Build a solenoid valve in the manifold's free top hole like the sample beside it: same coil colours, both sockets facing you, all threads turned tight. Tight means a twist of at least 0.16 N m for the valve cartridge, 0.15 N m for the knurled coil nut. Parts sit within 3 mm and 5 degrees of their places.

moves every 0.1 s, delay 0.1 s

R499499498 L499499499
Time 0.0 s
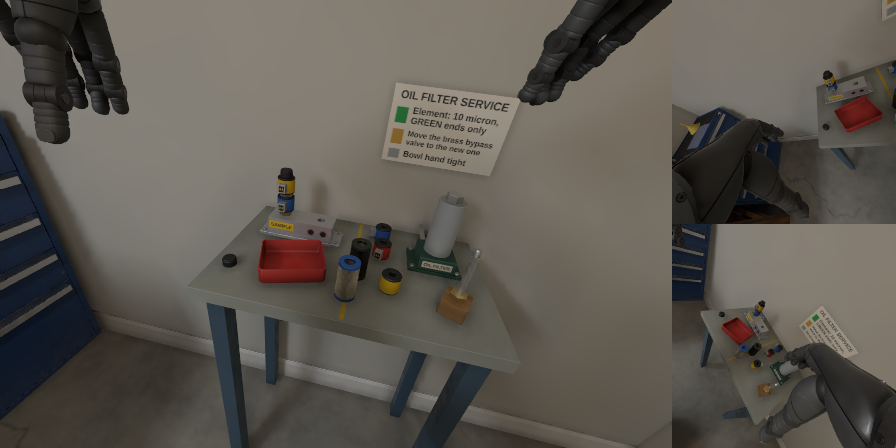C529 R551498307500600500468500595096t515488623i521606624m504606625r487607622l472604602e609494243 L450512312500600500532500405096t515512623i521394624m504394625r487393622l472396602e409503239 E480512

R500496497 L500495498
R500489496501500500500e501491497 L501488496501500500500e501500507
R501480495e502480494 L501479494e502497509
R501472494e502471493 L500472494501500500500e504491509
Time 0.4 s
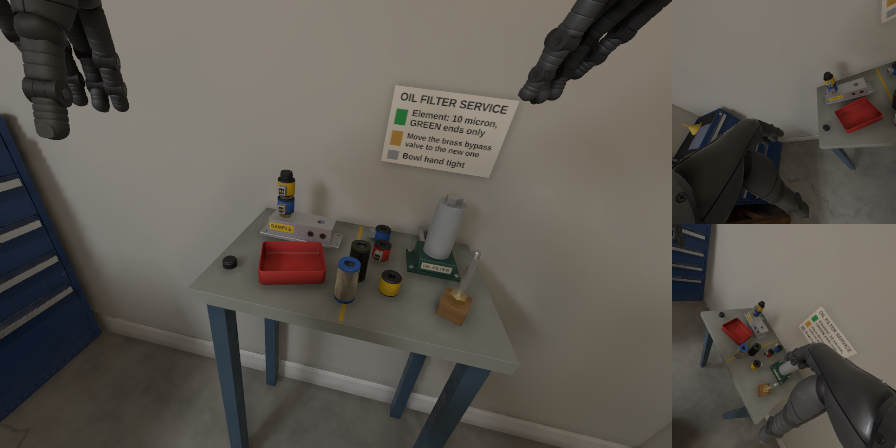C528 R551498309500600501468499595096t515488623i521606624m504606625r487607622l472604602e608494244 L449512313500600501532501405096t515512623i521394624m504394625r487393622l472396602e409506243 E480512

R501469495501500500500e500468494 L500469496e508487507
R499469498e498468495 L500470498e510485506
R499474500e499470496 L499475500e509484503
R499477501e500472496 L498478500e506484501
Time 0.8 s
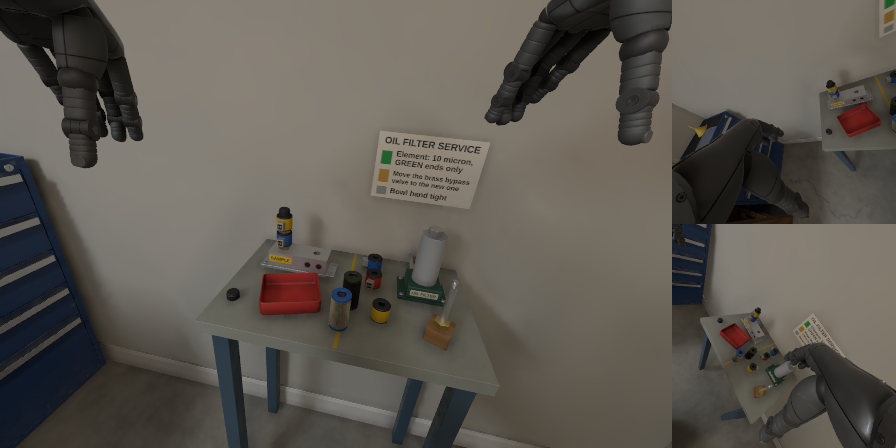C525 R548500316500600501467499595096t515488623i521606624m504606625r487607622l472604602e606498251 L446513320500600501532501405096t515512623i521394624m504394625r487393622l472396602e409514252 E480512

R499478500e501473496 L499479500e506484500
R499478499e500473496 L499478499e506484500
R499478499e500474497 L499478499e507484501
R499478500e499473497 L499478500e507485501
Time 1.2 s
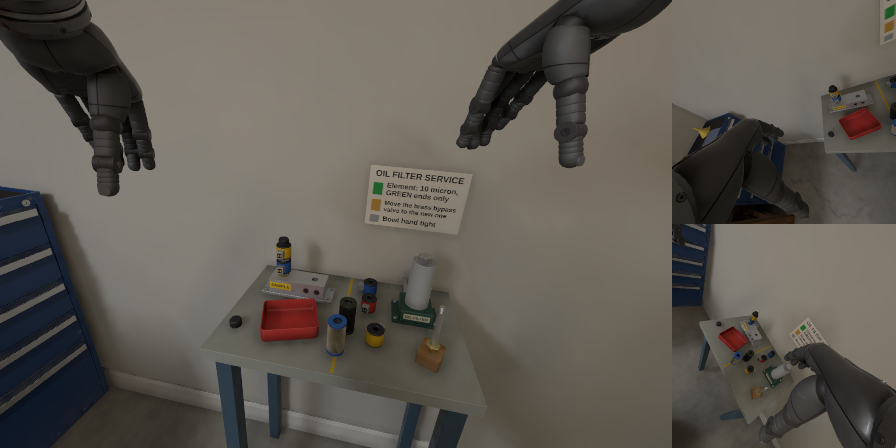C521 R545504324500600501467499594096t515488623i521606624m504606625r487607622l472604602e603499257 L443517327500600501533501406096t515512623i521394624m504394625r487393622l472396602e409520259 E480512

R498478501500500500500e499474498 L499479501e508486502
R498480501499500500500e499474499 L498481501e508488503
R498483501e501476500 L498484501e507490504
R498489501e502481500 L499491501499500500500e506496505
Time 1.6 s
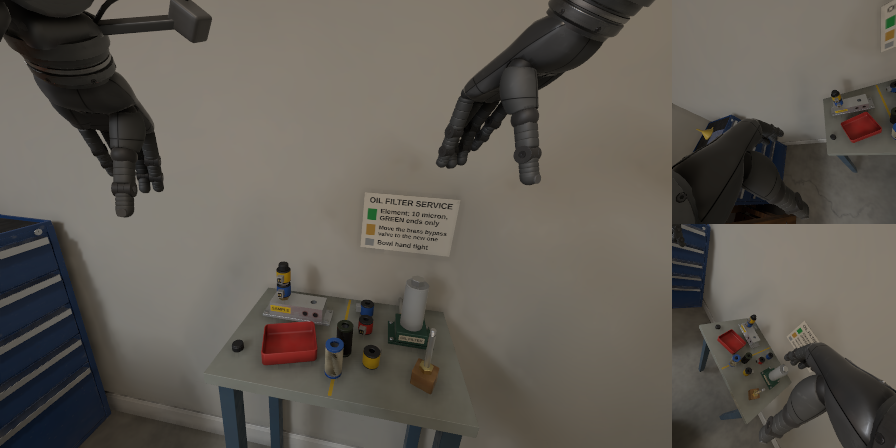C519 R542507331500600500467500594096t515488623i521606624m504606625r487607622l472604602e600500263 L441521334500600501533501406096t515512623i521394624m504394625r487393622l472396602e409525266 E480512

R498496501e502491501 L499497501e504502506
Le502504503
R499499499500500500500
hold
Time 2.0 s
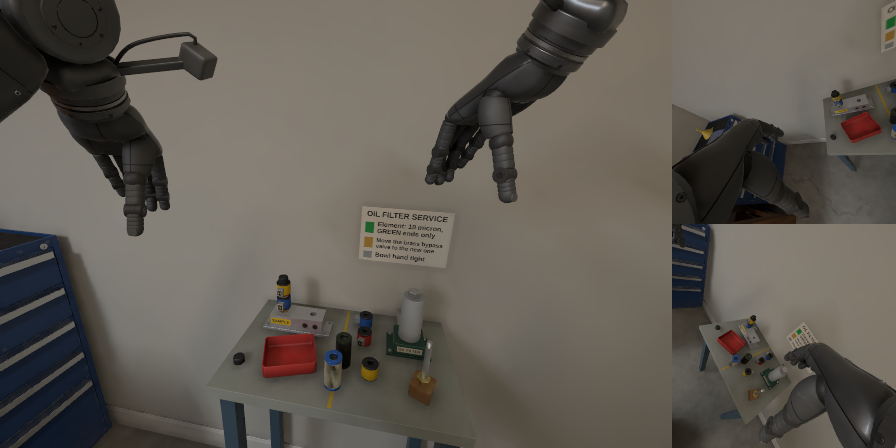C518 R541511335500600500467500594096t515488623i521606624m504606625r487607622l472604602e600500265 L439525337500600500533500406096t515512623i521394624m504394625r487393622l472396602e410530270 E480512

L499497497
L499498497
B503502497
B511506490
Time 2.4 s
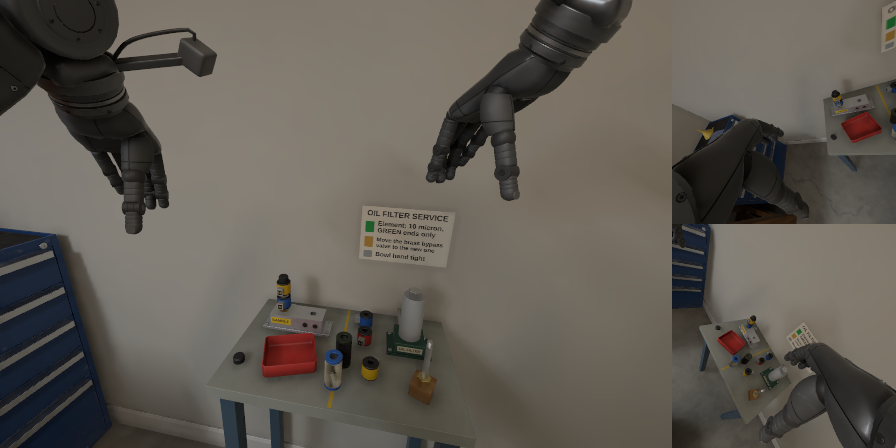C518 R541510334500600500467500594096t515488623i521606624m504606625r487607622l472604602e600500265 L439524337500600500533500406096t515512623i521394624m504394625r487393622l472396602e410529270 E480512

B521511481
B531515474
B540519467
B547522460
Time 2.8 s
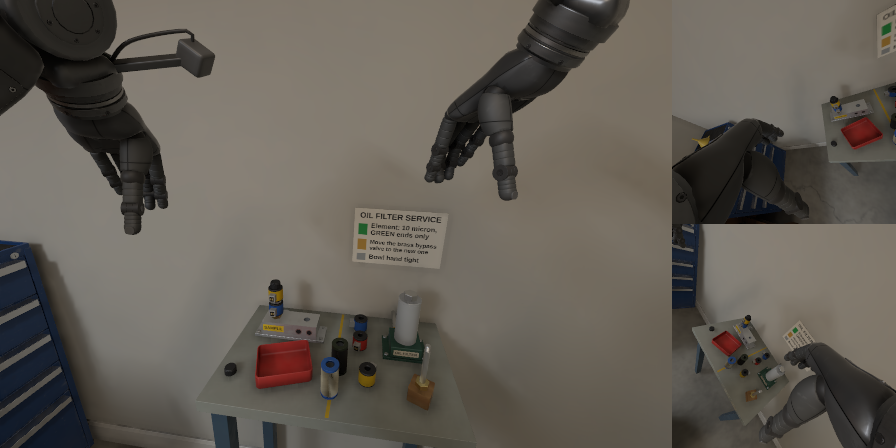C517 R540510335500600500467500594096t515488623i521606624m504606625r487607622l472604602e600500266 L439524337500600500533500406096t515512623i521394624m504394625r487393622l472396602e410530269 E480512

B554525454
B558527450
B561528447
B562528446
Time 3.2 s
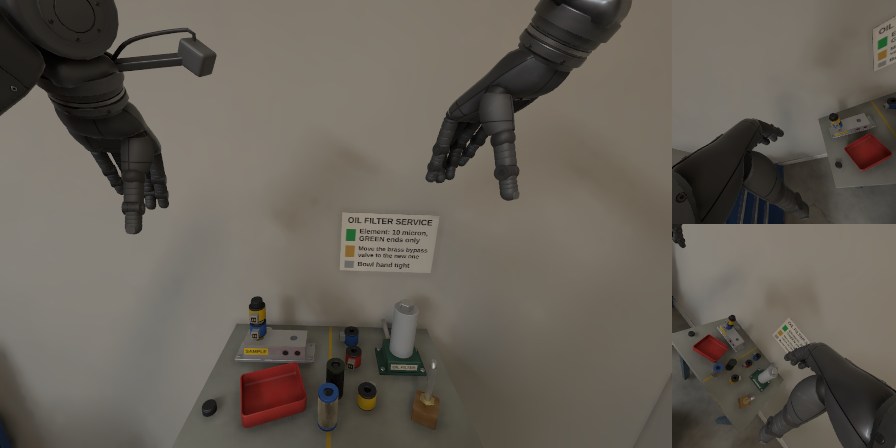C518 R541510334500600500467500594096t515488623i521606624m504606625r487607622l472604602e602500265 L439524337500600500533500406096t515512623i521394624m504394625r487393622l472396602e412529266 E480512

B563529446
R500499500 B562529447
B560528448
B555525453
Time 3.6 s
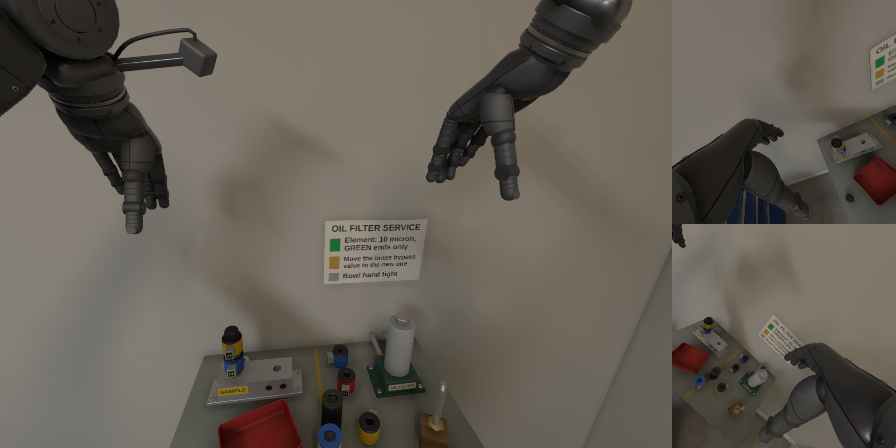C518 R541510335500600500467500594096t515488623i521606624m504606625r487607622l472604602e602500265 L440524337500600500533500406096t515512623i521394624m504394625r487393622l472396602e412529266 E480512

B550523457
B541520464
B533516471
B525512478
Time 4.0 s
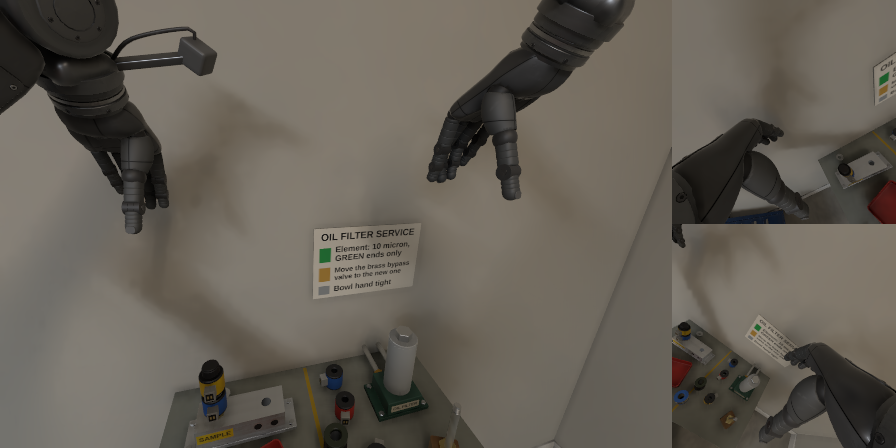C518 R541510334500600500467500594096t515488623i521606624m504606625r487607622l472604602e601500264 L440524337500600500533500406096t515512623i521394624m504394625r487393622l472396602e411529269 E480512

B515507487
hold
hold
hold
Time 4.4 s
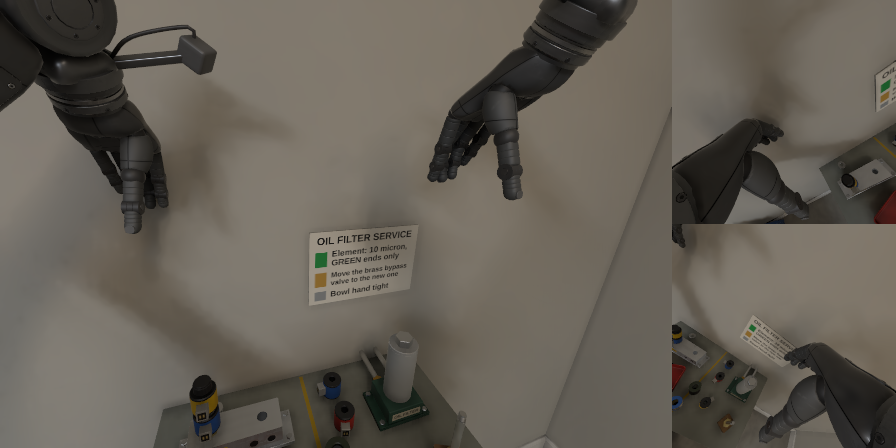C518 R541510334500600500467500594096t515488623i521606624m504606625r487607622l472604602e601500264 L440524336500600500533500406096t515512623i521394624m504394625r487393622l472396602e411529269 E480512

hold
hold
hold
hold
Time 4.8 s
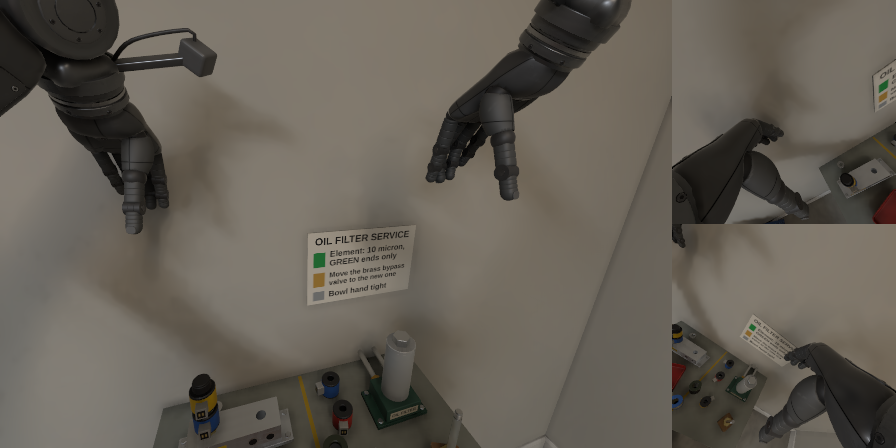C518 R541510335500600500467500594096t515488623i521606624m504606625r487607622l472604602e600500265 L439524337500600500533500406096t515512623i521394624m504394625r487393622l472396602e410529270 E480512

hold
hold
L500499498 E501503
R499499499 E506521
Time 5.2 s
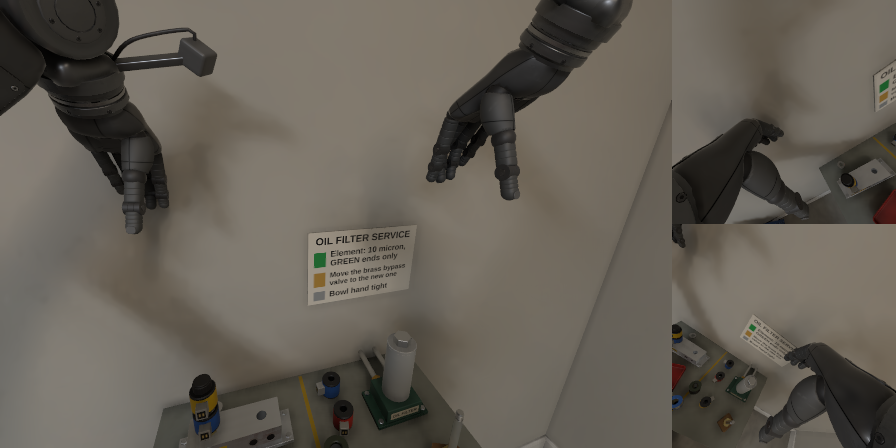C518 R541510334500600500467500594096t515488623i521606624m504606625r487607622l472604602e600500265 L440524337500600500533500406096t515512623i521394624m504394625r487393622l472396602e410529270 E480512

E514550
E521579
E525593
E523585
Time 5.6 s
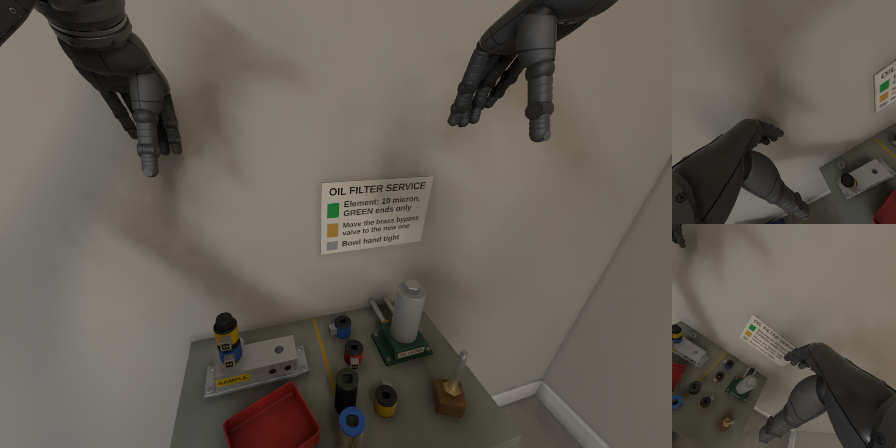C530 R547506333500600500472500596096t515488623i521606624m504606625r487607622l472604602e602495261 L446520341500600500528500404096t515512623i521394624m504394625r487393622l472396602e413525276 E484523

E516558
hold
hold
hold
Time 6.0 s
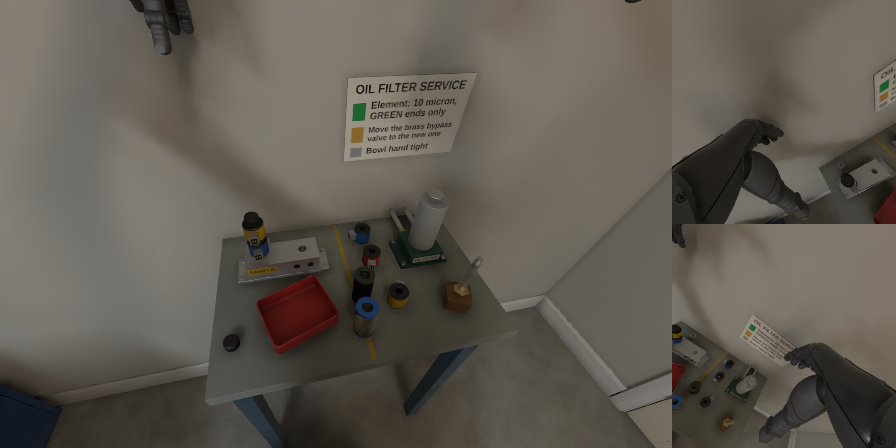C544 R554500332500600500479500598096t515488623i521606624m504606625r487607622l472604602e604490256 L453514347500600500521500402096t515512623i521394624m504394625r487393622l472396602e416519284 E487538

hold
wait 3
R501499498
R505499497500501500500
R512499496501502501500
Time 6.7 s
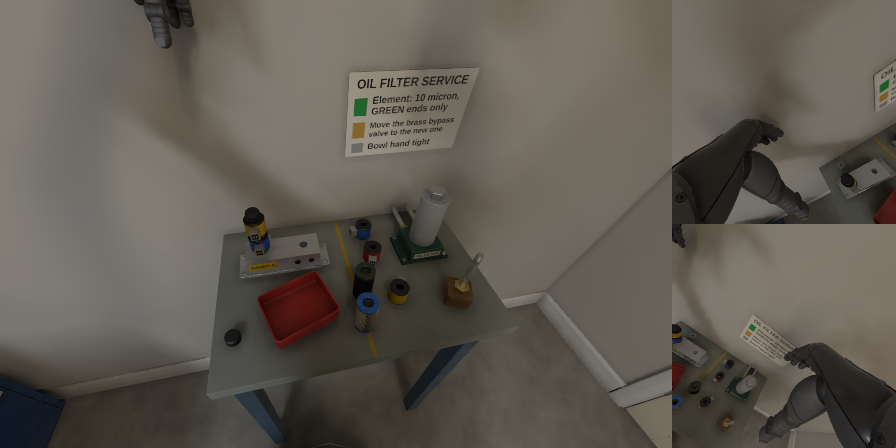C544 R554500332500600500479500598096t515488623i521606624m504606625r487607622l472604602e604489256 L454514347500600500521500402096t515512623i521394624m504394625r487393622l472396602e416519285 E488538

R520499494501504502500
R528500493501505502500e514509486
R534502491501505502500e517511483
R538504490501505503500e520516482
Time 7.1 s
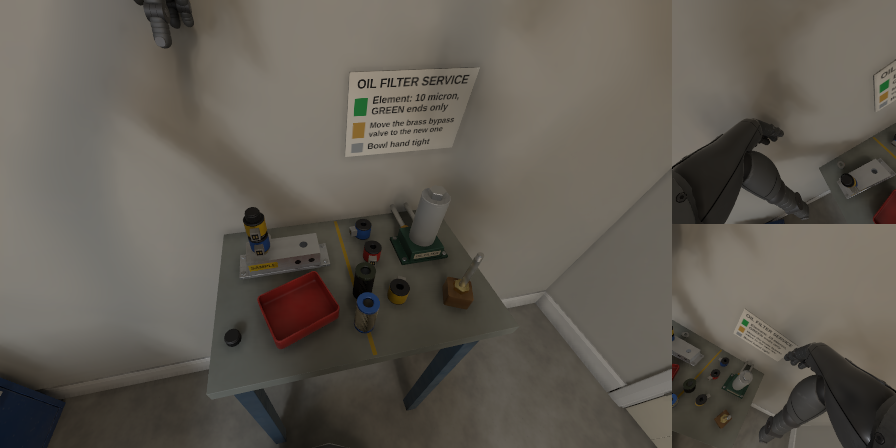C544 R563500330497600501484499599096t515488623i521606624m504606625r487607622l472604602e608492253 L454514347500600500521500402096t515512623i521394624m504394625r487393622l472396602e416519284 E488538

R542508488501506504500e524521482
R544513488500506505500e525526482
R543517487500506505500e526530483
R542522487499505506500e526535485
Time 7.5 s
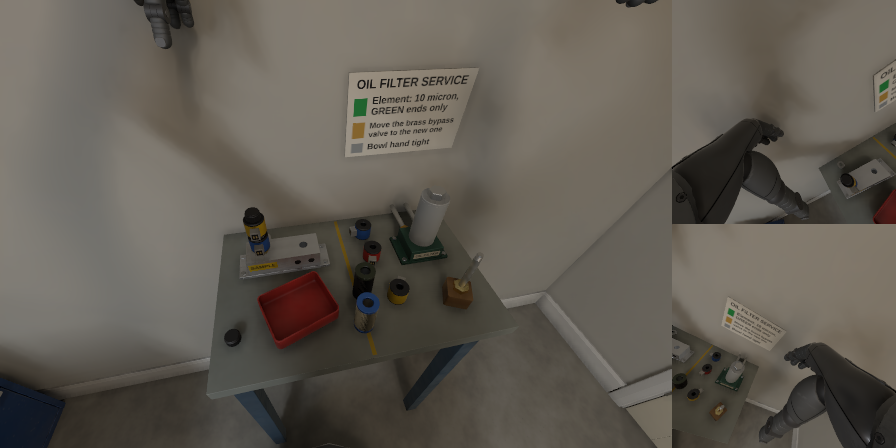C544 R582506326490599503493497600096t515488623i521606624m504606625r487607622l472604602e619503244 L454514347500600500521500402096t515512623i521394624m504394625r487393622l472396602e416519285 E488538

R538526488499503507500e526538488
R532531491498501507500e524541492
R525535493498499507500e522544497
R516539496498497506500e520547503
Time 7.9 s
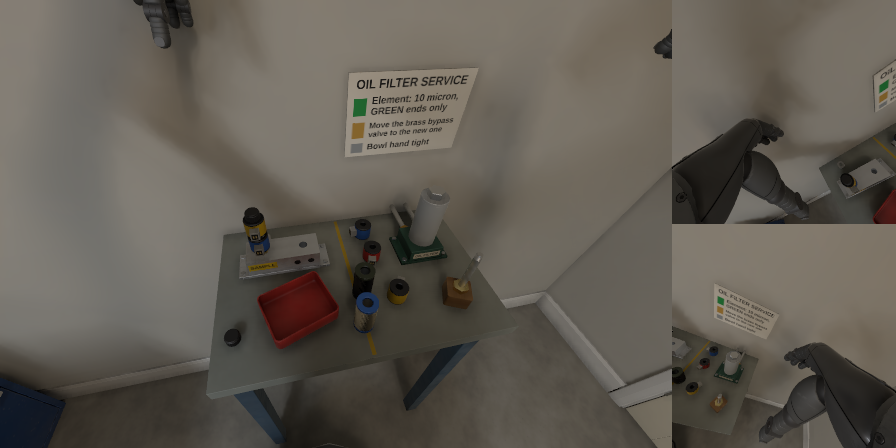C544 R594516323481598502496498600096t515488623i521606624m504606625r487607622l472604602e627515241 L453514347500600500521500402096t515512623i521394624m504394625r487393622l472396602e416519285 E488538

R506538500498495505500e516546509
R496537503498493505500 L498499499
R487535506498490504500e508542522
R478532508499488502500e504538529
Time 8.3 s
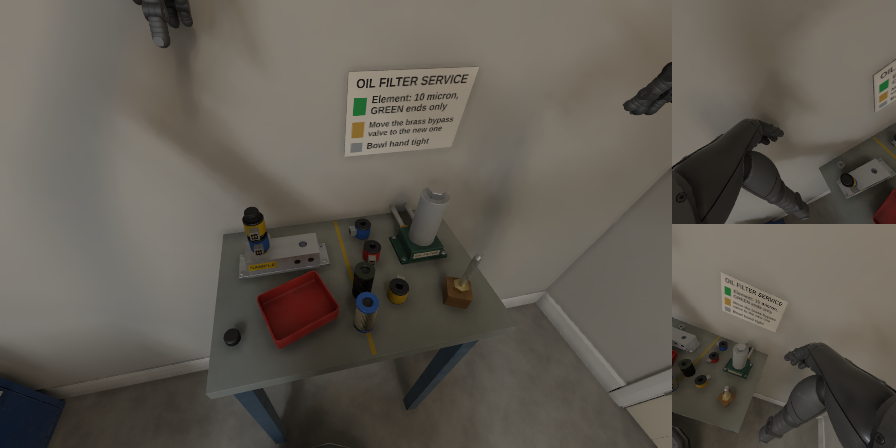C544 R595531323473596498489499599096t515488623i521606624m504606625r487607622l472604602e634533244 L453514347500600500521500402096t515512623i521394624m504394625r487393622l472396602e416519285 E488538

R470527509500486500500e501534532
R464522509501486499500e498527535
R460516508502485497500e493522538
R457511506502485495500e490516539 Le501499499
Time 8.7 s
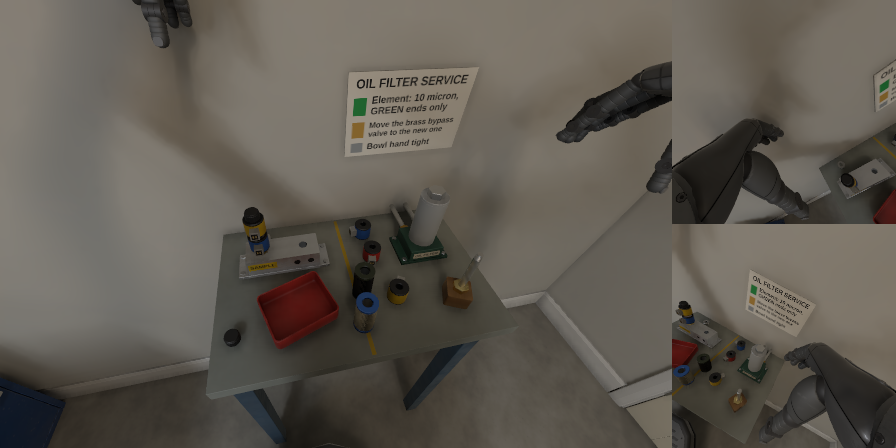C544 R584542326474596493470499595096t515488623i521606624m504606625r487607622l472604602e634547256 L453514347500600500521500402096t515512623i521394624m504394625r487393622l472396602e415519284 E488538

R455507504504484494500e489509538
R455503502505485493500e487502535
R457500500505485492500e486497533
R460497498506487491500e485493531
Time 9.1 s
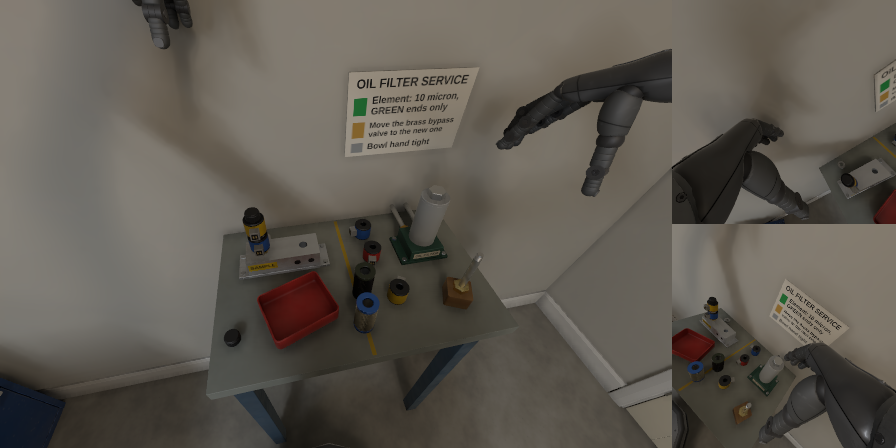C544 R567545328484599493451498587096t515488623i521606624m504606625r487607622l472604602e630552271 L453514347500600500521500402096t515512623i521394624m504394625r487393622l472396602e416519284 E488538

R464496497506488491500e485492528
R468496496506489492500e486490523
R472495495506491492500e487488519
R477496494505493493500e489489515
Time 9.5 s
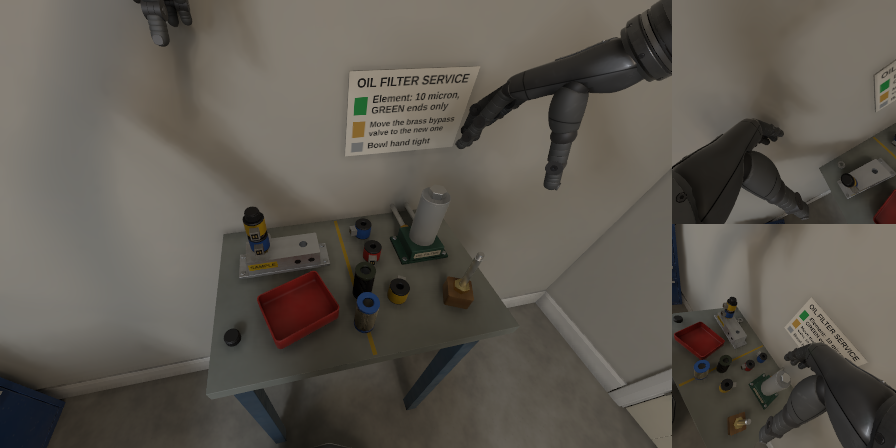C544 R554544328497600499437499578096t515488623i521606624m504606625r487607622l472604602e624548282 L453514347500600500521500402096t515512623i521394624m504394625r487393622l472396602e416519284 E488538

R481496494504494494500e491490512
R485497496503495495500e493492509
R490497497503497496500
R494498498502498498500
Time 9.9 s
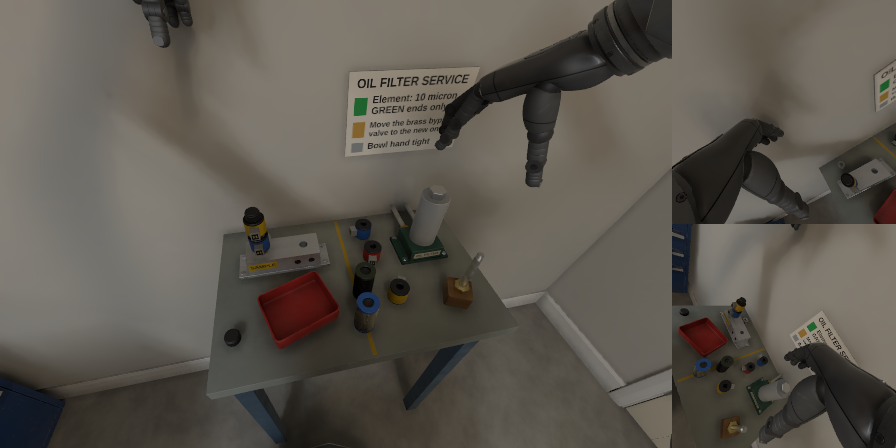C544 R548543327505600505431500573096t515488623i521606624m504606625r487607622l472604602e620544287 L453514347500600500521500402096t515512623i521394624m504394625r487393622l472396602e416519284 E488538

hold
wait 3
R499498498
R498498497
hold
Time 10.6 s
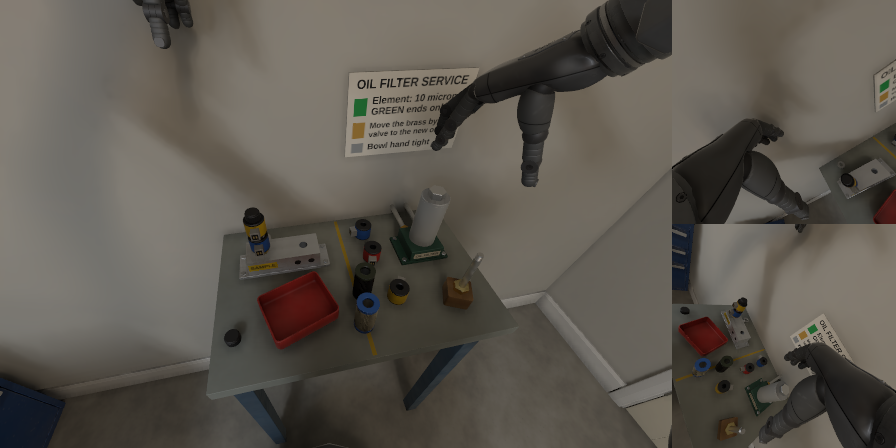C544 R547543327506600506430500572096t515488623i521606624m504606625r487607622l472604602e619543288 L453514347500600500521500402096t515512623i521394624m504394625r487393622l472396602e416519284 E488538

hold
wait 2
Ri499500500m500491500r500498500
Ri497500500m500470494r500475500l501490505
Ri495500500m501447474r501445484l504460505
